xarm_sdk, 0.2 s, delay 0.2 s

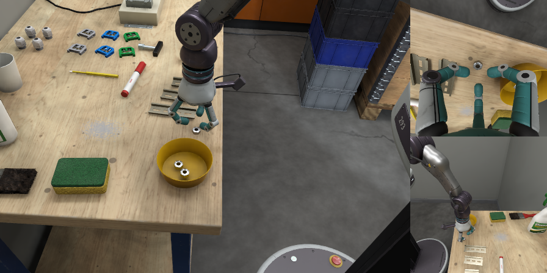R 461 -178 33, 0 0 -100, 27 96 0, 31, tips 0 -22 111, 19 11 111, -19 11 111. Camera 444 342 544, -1 -68 -73, -100 -4 5
arm.set_servo_cartesian([461.0, -178.3, 32.6, -180.0, -0.1, 164.5])
arm.set_gripper_position(219)
arm.move_thumb(0.0, -22.4, 111.2)
arm.move_index(18.8, 10.9, 110.8)
arm.move_middle(-19.1, 11.0, 111.2)

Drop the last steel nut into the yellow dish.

arm.set_servo_cartesian([458.6, -179.3, 6.8, -180.0, -0.1, 164.5])
arm.set_gripper_position(151)
arm.move_thumb(0.0, -16.4, 111.2)
arm.move_index(14.8, 8.8, 110.8)
arm.move_middle(-15.1, 8.1, 111.2)
